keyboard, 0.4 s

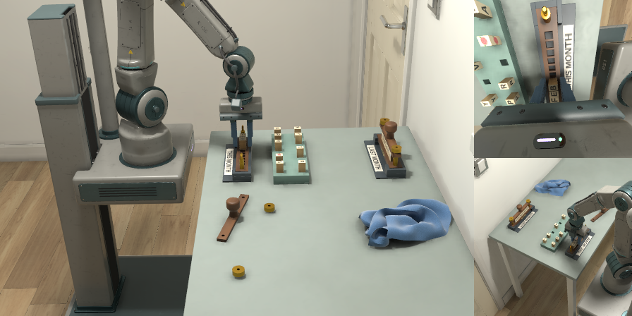R -17 763 1545, 0 100 0, -100 0 3, 28. Camera 1594, -2 47 88, 100 4 0

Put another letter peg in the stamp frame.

> r8 z6
